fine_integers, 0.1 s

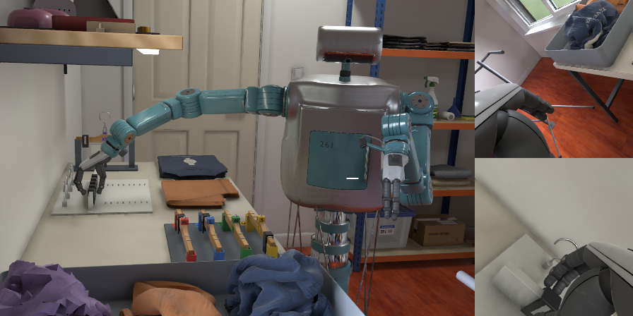R 287 -808 58, 0 0 -100, 37 -93 0, 34, tips 15 22 125, 24 72 125, 7 71 125. L 545 118 164, 0 0 -100, -100 0 0, 96, tips 15 12 123, 21 -106 124, 4 -106 125. Base. Camera 1860 -55 548, -96 -16 -21, -17 98 4
28678,-80760,5767,30801,5976,-5,3418,1499,2221,12463,2411,7159,12529,679,7119,12525,54501,11841,16360,22214,-22214,0,9600,1515,1196,12310,2122,-10565,12425,411,-10618,12530,0,0,0

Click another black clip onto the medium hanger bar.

28663,-80783,5672,30806,5965,3,3438,1505,2223,12468,2410,7195,12520,675,7113,12529,54495,11842,16368,22212,-22207,0,9600,1515,1196,12310,2122,-10565,12425,411,-10618,12530,16,1,2
